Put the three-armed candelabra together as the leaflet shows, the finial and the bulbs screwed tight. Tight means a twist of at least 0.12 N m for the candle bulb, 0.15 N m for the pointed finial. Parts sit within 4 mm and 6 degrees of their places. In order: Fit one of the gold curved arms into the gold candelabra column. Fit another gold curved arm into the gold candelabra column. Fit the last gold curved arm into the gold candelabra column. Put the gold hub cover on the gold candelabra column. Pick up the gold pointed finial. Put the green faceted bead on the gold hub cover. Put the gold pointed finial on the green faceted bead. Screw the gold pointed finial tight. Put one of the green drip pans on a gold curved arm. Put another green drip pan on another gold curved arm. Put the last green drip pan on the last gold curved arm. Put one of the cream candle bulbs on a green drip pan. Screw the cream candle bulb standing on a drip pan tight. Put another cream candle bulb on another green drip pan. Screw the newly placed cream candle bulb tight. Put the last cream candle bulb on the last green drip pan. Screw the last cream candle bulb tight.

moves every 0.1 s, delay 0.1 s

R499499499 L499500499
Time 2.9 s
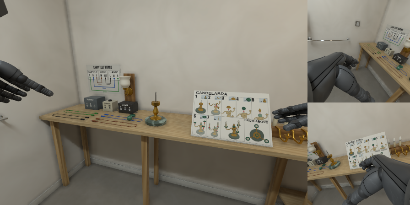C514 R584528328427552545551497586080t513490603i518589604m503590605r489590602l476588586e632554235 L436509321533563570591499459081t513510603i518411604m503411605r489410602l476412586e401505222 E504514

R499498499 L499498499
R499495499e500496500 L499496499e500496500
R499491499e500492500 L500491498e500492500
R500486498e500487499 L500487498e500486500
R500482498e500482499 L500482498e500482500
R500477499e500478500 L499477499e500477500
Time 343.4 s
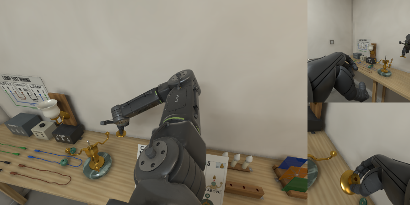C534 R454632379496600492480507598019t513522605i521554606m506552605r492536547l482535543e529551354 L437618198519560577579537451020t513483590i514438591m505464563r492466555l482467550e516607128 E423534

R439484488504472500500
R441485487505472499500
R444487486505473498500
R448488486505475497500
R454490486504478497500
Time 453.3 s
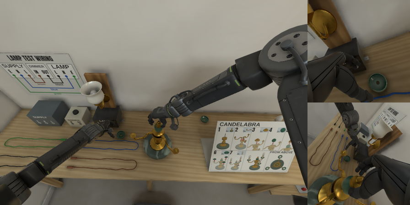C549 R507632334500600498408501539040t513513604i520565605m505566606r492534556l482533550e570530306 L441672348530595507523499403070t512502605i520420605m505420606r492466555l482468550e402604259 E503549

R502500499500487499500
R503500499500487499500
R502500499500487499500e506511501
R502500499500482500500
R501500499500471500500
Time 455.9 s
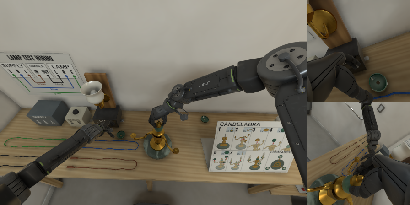C549 R508632334502600499401502488022t513518604i520552606m505553605r492534556l482533550e574538307 L442672348530595507523499403070t512502605i520420605m505420606r492466555l482468550e402604259 E503549

Rt503533487i497483493m499482492r500500497
Rm499482491l501501498
Rr500500498
Rt502531487r500500498l500500498
Rt501530487r500500498l500500498
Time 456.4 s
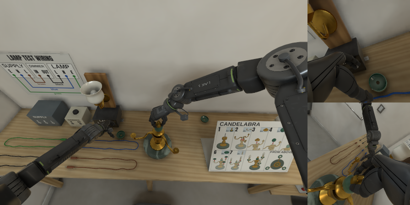C549 R508632334502600499401502488017t514521604i519551605m499550605r492534552l483534547e574538307 L442672349530595507523499403070t512502605i520420605m505420606r492466555l482468550e402604259 E503549

R501499500500503500500
R501499500500508500500i499483493m505484492r500500498l500500498
R501500500500513500500
R501500500501514500500t500530487i498484493r500500498l500501498
R501500499501512500500
hold
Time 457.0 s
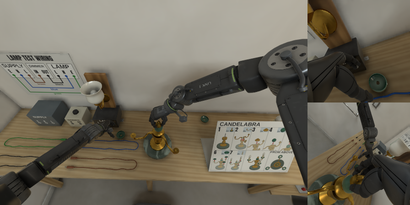C549 R507632334502600498400502499017t513521604i522550605m503551605r492534549l482534544e574537307 L442672349530595507523499403070t512502605i520420605m505420606r492466555l482468550e402604259 E503549

Ri496486494r500501499l500501499
Rt501528489i497488495m501484492
Rt502531488i497486494m501482491
Rr499501499
R502500500500501500500
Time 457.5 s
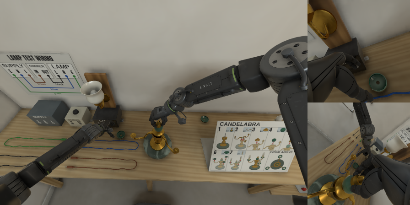C549 R507632334502600499400502505018t511520604i520550605m503552605r492535548l482535542e574535307 L442672349530595507523499403070t512502605i520420605m505420606r492466555l482468550e402604260 E503549

R502500498499506500500t502532487m497483492
R502500497499511500500
R502500498499513500500
R502500498500513500500
R502500499500509499500
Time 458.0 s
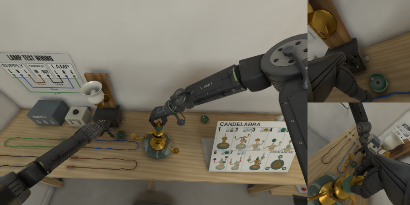C549 R507632334501600498401501515018t510520604i521549605m508552605r491535547l482535542e574534306 L442672348530595507523499403070t512502605i520420605m505420606r492466555l482468550e402604259 E503549

R502500499t506532487i497488495m496482491r500501500
R502500499
Rt509531487m497481490
hold
hold
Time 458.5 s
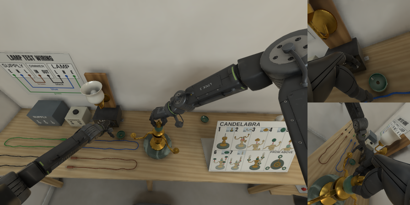C549 R507632334502600498403502522017t508521604i520549605m504553605r491536547l482535542e573532306 L442672349530595507523499403070t512502605i520420605m505420606r492466555l482468550e402604260 E503549

hold
R502500498500500500500e505505500
Rt509532487m495480490e508508500
Re510511500
Re512511499
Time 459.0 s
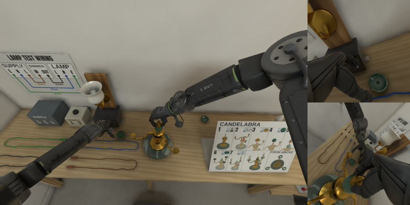C549 R507632334501600498403502522018t510520604i521549605m509553605r491536547l482535542e574533306 L442672348530595507523499403070t512502605i520420605m505420606r492466555l482468550e402604259 E503549

Re513514499
Re516517498
Rt510532487m495480489e520523497
Re522529496
R501500498e525536494
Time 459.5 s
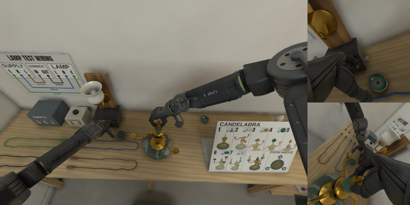C549 R507632334501600498402502522018t511520604i521549605m508553605r491536547l482535542e579538305 L442672348530595506523499403070t512502605i520420605m505420606r492466555l482468550e402604259 E503549

Re528544491 Le501500502
Re527550488
Re526555484
Re521557482
R502500499500503500500e515550483
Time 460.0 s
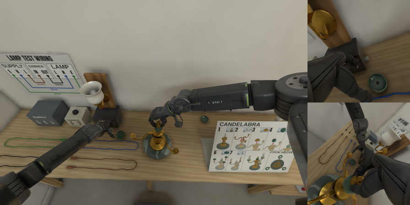C549 R507632333501600498402502522017t513520604i520549605m508552605r491536547l482535542e589554302 L441672348530595506523499403070t512502605i520420605m505420606r492466555l482468550e402604259 E503549

R499499497500507500500t509533486i498490496m497480489e510550482
R499499498500512500500e504568473
R500499499501514500500e497580465
R503499500501515500500t506533486i498492497m501483491e491577463
R504500500
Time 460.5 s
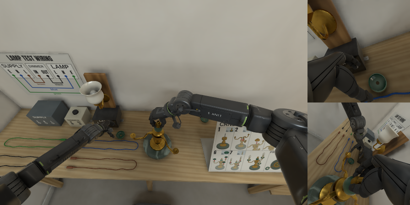C549 R506632333501600498404502530016t515520604i520547604m502551604r491536547l482535542e593579293 L441672348530595506523499403070t512502605i520420605m505420606r492466555l482468550e401604259 E503549

Re493528484
hold
R503500500500502500500t504531486i498491496
hold
hold
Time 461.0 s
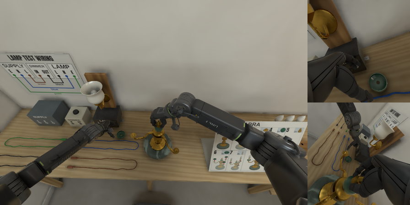C549 R507632334501600498407501538016t516521604i520548605m502552605r491536547l482535542e591592286 L442672349530595507523499403070t512502605i520420605m505420606r492466555l482468550e402604260 E503549

Rt502528489i498491496
Rt501513497i499496499m502492497
Rt500499500i501500500m500499500
Ri500501500m500501500
Rt500499500i500502500m499501500
Rt500499500i499502500m499502500
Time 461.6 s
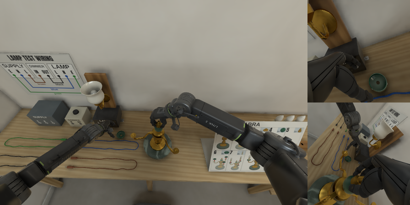C549 R507632334501600498408501539020t515519604i520551605m502554605r491536547l482535542e591592286 L442672349530595507523499403070t512502605i520420605m505420606r492466555l482468550e402604260 E503549

Rt500497500i500503500m499503500
Rt499492500i500513500m500510499r500498502l500499503
Rt498495500i500515500m502509500r500498503
Ri500511500m503507500r500498506l501498505
R500499499i500503500m503502500l500499502
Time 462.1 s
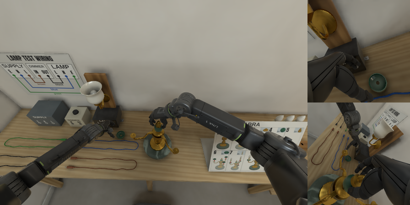C549 R507632334501600498408502539038t514513604i520565605m502564605r491534549l482534545e591592286 L441672349530595507523499403070t512502605i520420605m505420606r492466555l482468550e402604259 E503549

Ri500499500m503500500l501498503
Rm502500500r500500502
R500499499500496500500i500499500r500500502
R501499499500490500500l500500501
R501500499500477500500
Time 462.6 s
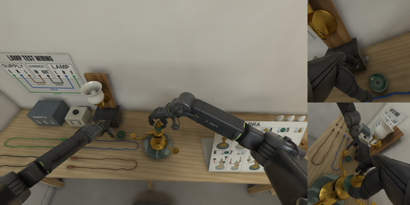C549 R507632334501600498407502537039t513513604i520565605m505564605r492534554l482532549e591592286 L441672349530595507523499403070t512502605i520420605m505420606r492466555l482468550e402604259 E503549

R501500499500462500500r500500501
R501500500500451500500l500501501
R500499500500445500500e475477528
R500498500500442500500e470467534
R500498500500442500500e466458536
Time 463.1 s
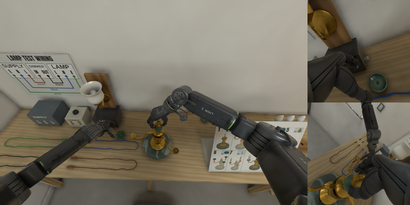C549 R508633334503600499401503489038t513513604i520565605m505564605r492534556l482533550e586588292 L441672349530595507523499403070t512502605i520420605m505420606r492466555l482468550e402604259 E503549

R501497500500445500500e463458533
R501497500500451500500e462459528
R501497500500465500500e468468521
R501498500500480500500
hold
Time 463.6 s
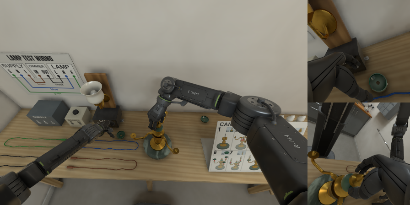C549 R507632334503600501435502424038t513513604i520565605m505564605r492534556l482533550e573572304 L442672348530595507523499403070t512502605i520420605m505420606r492466555l482468550e402604259 E503549

hold
hold
hold
R502499498
R502499497e501495501
hold
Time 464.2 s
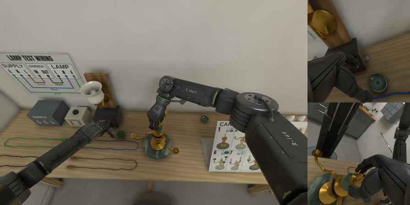C549 R507632334503600501438502421038t513513604i520565605m505564605r492534556l482533550e571570305 L441672348530595507523499403070t512502605i520420605m505420606r492466555l482468550e402604259 E503549

hold
hold
hold
Rt499502500i500497500m500497500
Rt499505500i500495500m500495500
Rm500495500
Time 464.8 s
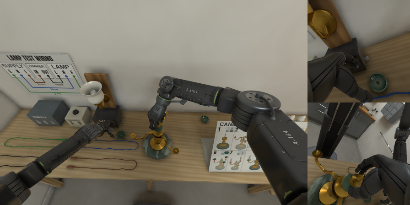C549 R508632334503600501438502421038t513514604i520564605m505564605r492534556l482533550e571569305 L441672348530595507523499403070t512502605i520420605m505420606r492466555l482468550e402604259 E503549

Rt500504500i500495500m500495500
Rt500504500i500495500m500495500
Ri500495500m500495500
Rt500504500i500495500m500495500
Rt500499500i500495500m500495500
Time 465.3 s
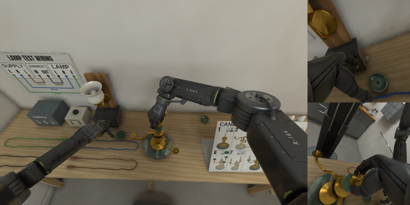C549 R508632334503600501438502421025t512519604i520557605m505557605r492534556l482533550e571569305 L441672348530595507523499403070t512502605i520420605m505420606r492466555l482468550e402604259 E503549

Rt500504499i499498499m500498499
Rt501516496i499493498m500493497r500500498l501500499
Rt503527491i498489496m499489494l501500498
Rt504530488i498486495m499487493r500500497
Rt504531488i498485495m499485493l501500498
Rr500500498l501500498
Rt503527490i498486495m500487495r500500498
Rt503523492i498488496m500489496r500500498l500500498
Rt503527490i497487495m500488495r500500498l500500498
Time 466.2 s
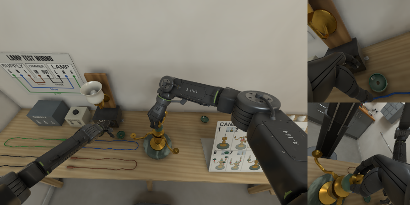C549 R508632334503600501438502421019t513522604i520554605m505553605r492533552l483533546e571569305 L442672348530595507523499403070t512502605i520420605m505420606r492466555l482468550e402604259 E503549

Rt503530487i497485494m499487494r500500498
Rt504533486i497483494m499486494r500500498l500500498
R502500498500503500500r500501498
R501500498500508500500l500501499e505494500
R501500498500514500500i498483493e509490501
R501500499500517500500e512486500
